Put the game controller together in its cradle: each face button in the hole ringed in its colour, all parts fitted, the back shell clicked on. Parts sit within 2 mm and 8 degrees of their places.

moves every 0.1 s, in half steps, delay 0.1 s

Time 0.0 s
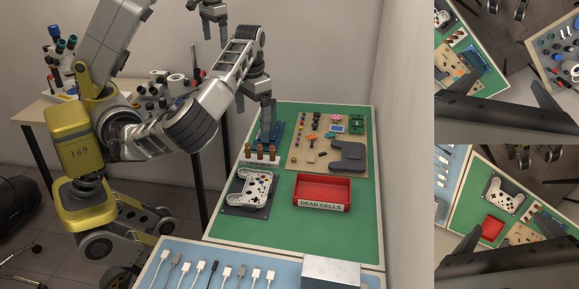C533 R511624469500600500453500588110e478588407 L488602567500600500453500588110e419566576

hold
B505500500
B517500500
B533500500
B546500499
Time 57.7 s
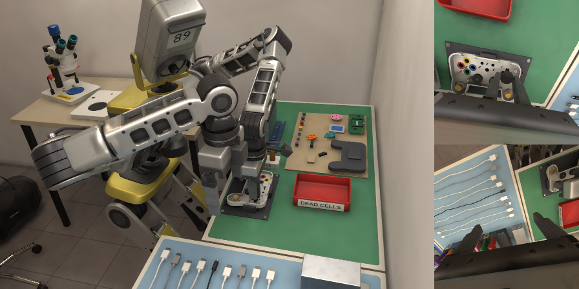C533 R493624398500600500539500592110e424588385 L509673453500600500467500406027e530590516

L502514499
L500508500
L500504500
hold
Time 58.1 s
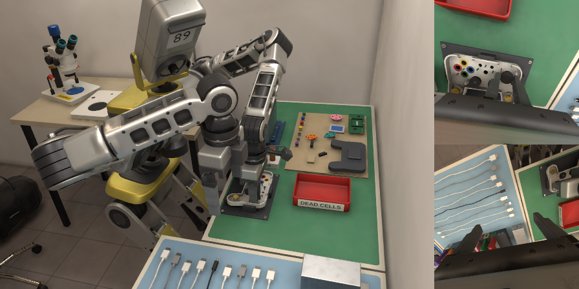C533 R493624398500600500539500592110e424588385 L509675453500600500467500406027e531591515

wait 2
L500502500
L500506500500500500510
L500506500
hold
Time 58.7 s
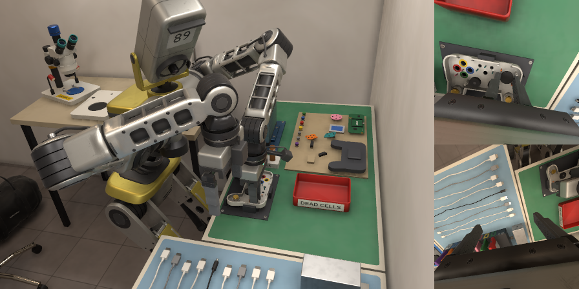C533 R493624398500600500539500592110e424588385 L509676453500600500467500406036e531592515

L500502500500500500495
hold
hold
L500498500
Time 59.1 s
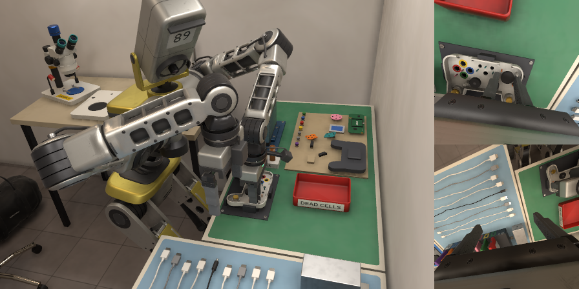C533 R493624398500600500539500592110e424588385 L509676453500600500467500406031e531592515

L500492500
L502484499
L503470503
L506458513
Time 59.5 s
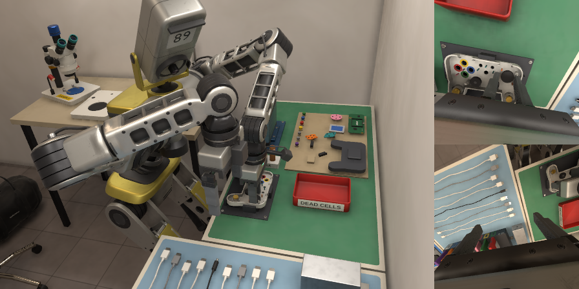C533 R493624398500600500539500592110e424588385 L510675453500600500467500406031e531591515

L520454538
L537456566500500500489
L549460592
L556466606
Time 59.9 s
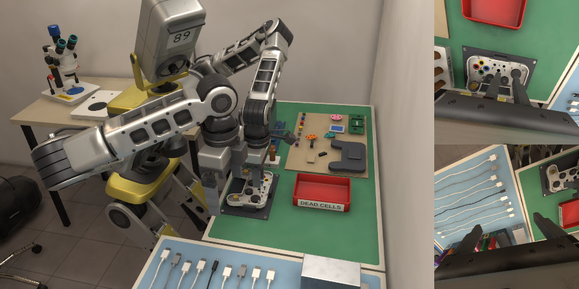C533 R493624398500600500539500592110e424588385 L514666460500600500467500406020e533586525

L560474613
L562482615e508496629
L563488617e500504628
L563494617
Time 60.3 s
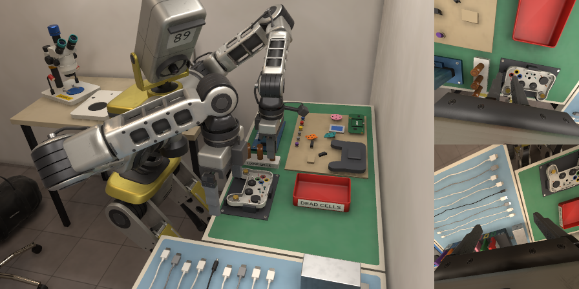C533 R493624398500600500539500592110e424588385 L526660484500600499467499406020e537583552

L563502617
L563508617
L563520617
L561532611
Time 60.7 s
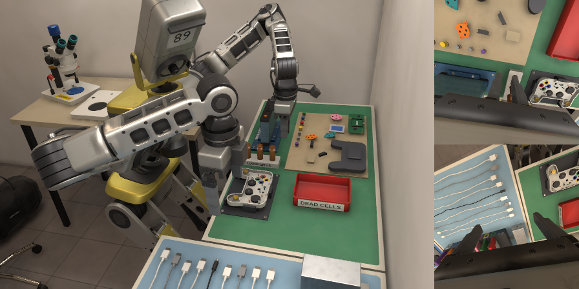C533 R493624398500600500539500592110e424588385 L539659508499600499467499406020e535590579

L548542590
L535550565
L522548537e496542528
L512540517e503536516
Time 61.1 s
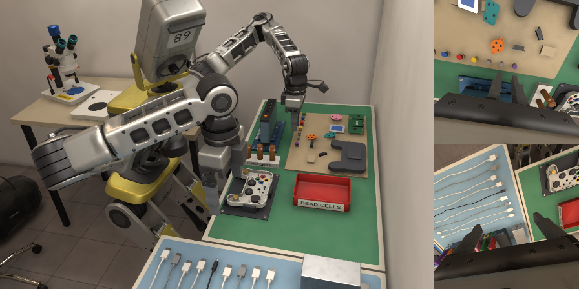C533 R493624398500600500539500592110e424588385 L550669528499600500467499406020e530603597

L504528507e504526507
L501516502
hold
L499502498
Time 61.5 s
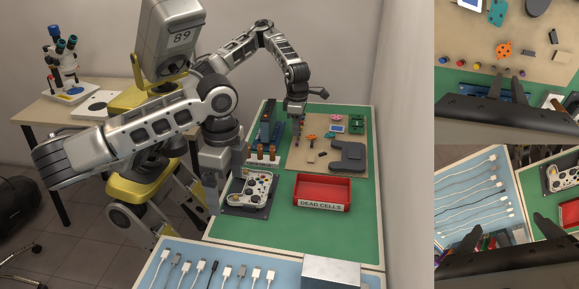C533 R493624398500600500539500592110e424588385 L551674530499600500467500406020e531607598

hold
hold
hold
L502504499
L502510499
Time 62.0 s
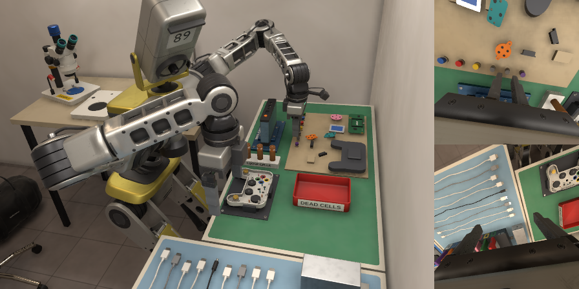C533 R493624398500600500539500592110e424588385 L551674529500600500467500406020e531607598

L500514500
L500516500
L500514500
L500510500
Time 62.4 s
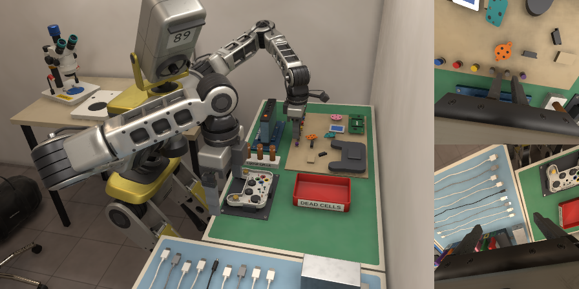C533 R493624398500600500539500592110e424588385 L551677529500600500467500406020e532608597

hold
L500502500
L500502500500498500490
hold
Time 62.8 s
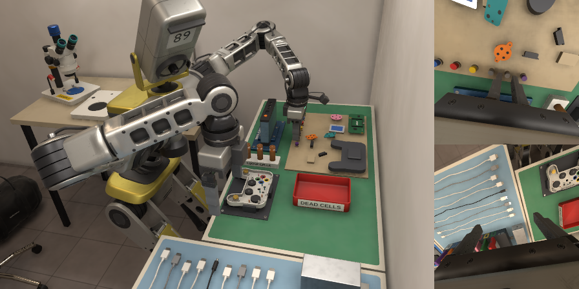C533 R493624398500600500539500592110e424588385 L551678529500600500467500406020e532608597

hold
hold
L500500500500500500496
hold
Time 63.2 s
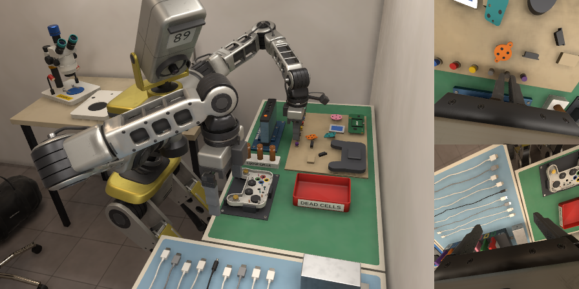C533 R493624398500600500539500592110e424588385 L551678529500600500468500405011e532608597

hold
hold
L500486500
L499470498
L497450490
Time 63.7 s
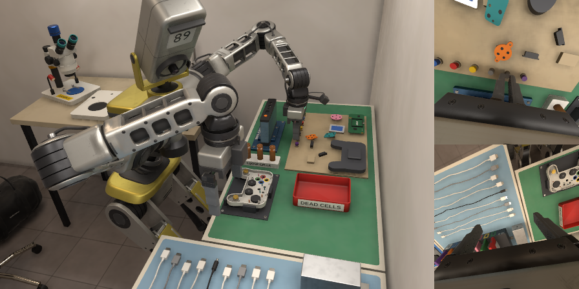C533 R493624398500600500539500592110e424588385 L551677529500600500468500405009e532608597

L489438476500498500500
L471434446500492500500
L455442415500488500500e526444429
L445458396500484500500e530440407
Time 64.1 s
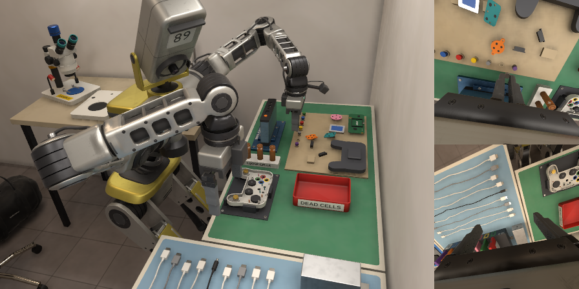C533 R493624398500600500539500592110e424588385 L548665524500600500470500405009e533603594

L441474389500484500500e529446391
L441488389500484500500e524456386
L440496387498484501500e517464380
L440502387498482501500e508472376
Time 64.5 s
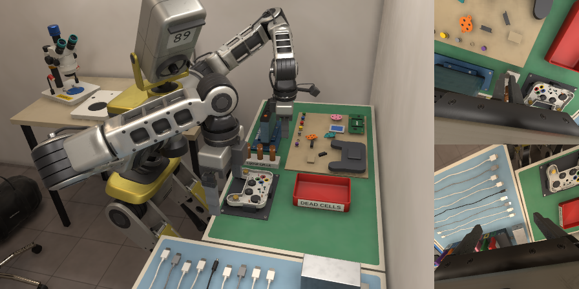C533 R493624398500600500539500592110e424588385 L536659501500600501481501402009e539591571

L438508387498482501500e499480375
L440516387498484501500e492492373
L443522390498484501500e485500377
L451528408498486501500e481508397
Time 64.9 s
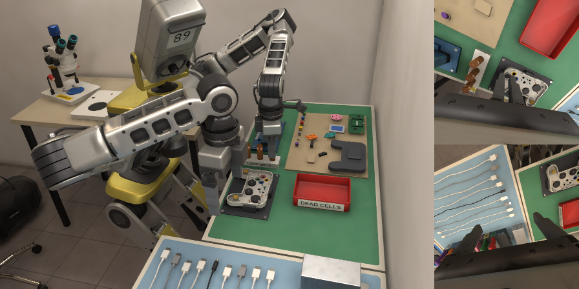C533 R493624398500600500539500592110e424588385 L523660477500600500494500400009e539586544

L462530430498490501500e482512420
L477530453498494501500
L489530472498496501500
L496524489
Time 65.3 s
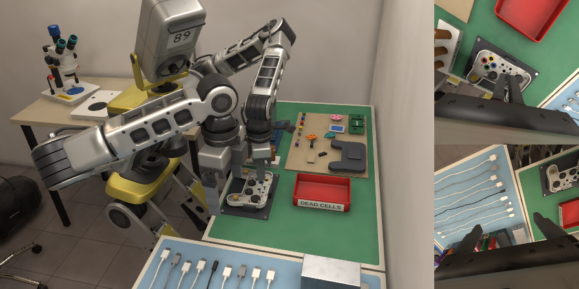C533 R493624398500600500539500592110e424588385 L514666461500600500501500400009e535588526

L499514498
L500506500500500500500
hold
hold
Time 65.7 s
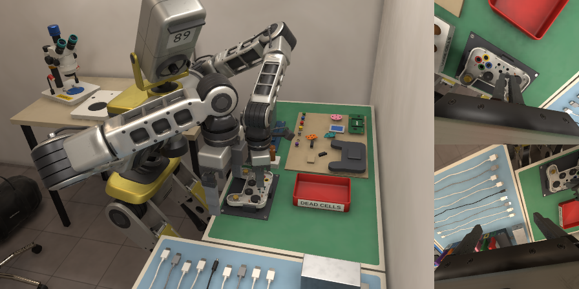C533 R493624398500600500539500592110e424588385 L514670460500600500502500400009e535590524

L501500502
hold
hold
hold
L500506500
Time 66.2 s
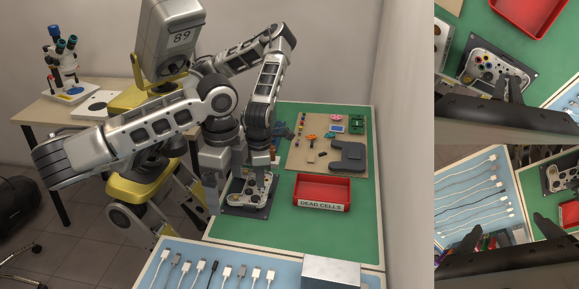C533 R493624398500600500539500592110e424588385 L514670460500600500502500400009e535590524

L500514500
L500520500
L500520500
L500516500
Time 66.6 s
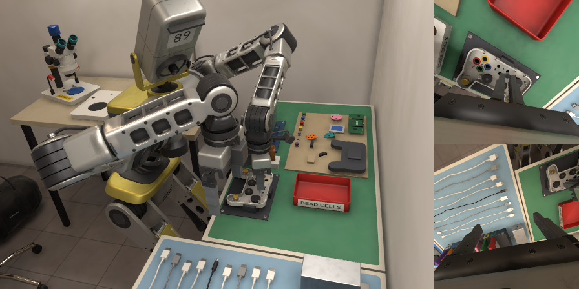C533 R493624398500600500539500592110e424588385 L514673460500600500502500400009e535591523

L500512500
L502508499
hold
hold
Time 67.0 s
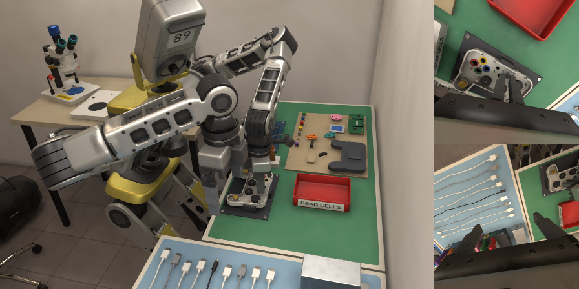C533 R493624398500600500539500592110e424588385 L514675460500600500502500400009e536592523

hold
L500500500500500500503
hold
hold
hold
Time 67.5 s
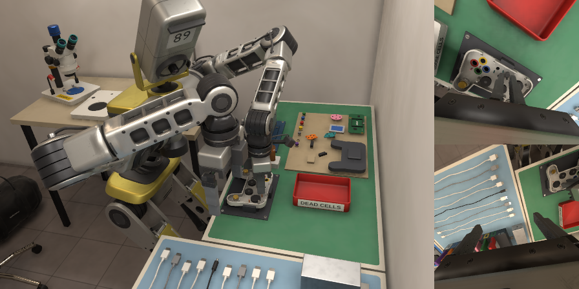C533 R493624398500600500539500592110e424588385 L514675460500600500502500400012e536592523

hold
L500494500
L501486502
L504472507
L508462519
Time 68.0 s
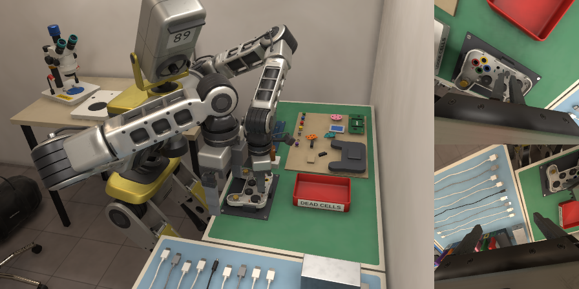C533 R493624398500600500539500592110e424588385 L514672460500600500502500400012e536591524

L521456542
L533458567500500500508
L547464592
L554470607
